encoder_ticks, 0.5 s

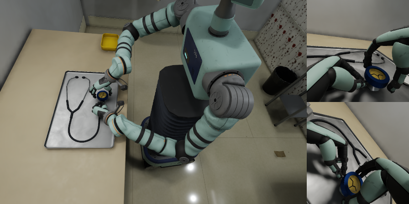R joints 56 29 -59 111 57 -112 110, 468 -24 842, 0 0 -100, 100 7 0, 57, tips 13 4 105, 18 74 106, 4 74 105. L joints 18 14 -19 102 65 -58 48, 474 12 821, -9 -83 -55, -99 11 0, 0, tips 13 -35 105, 14 -47 106, 5 -38 52. Torso joints 231. Base. Camera 396 479 1561, -20 -51 -83, -98 16 13
2681,2377,1371,3307,2697,771,3298,57,13,4,105,18,74,106,4,74,105,2249,2205,1835,3207,2791,1394,2591,0,13,-35,105,14,-47,106,5,-38,52,231,0,0,2048

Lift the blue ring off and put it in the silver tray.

2687,2398,1366,3312,2689,839,3219,46,13,8,105,18,70,106,4,68,105,2250,2205,1835,3207,2790,1393,2591,0,20,-76,76,24,-4,74,5,-37,53,231,0,0,2048
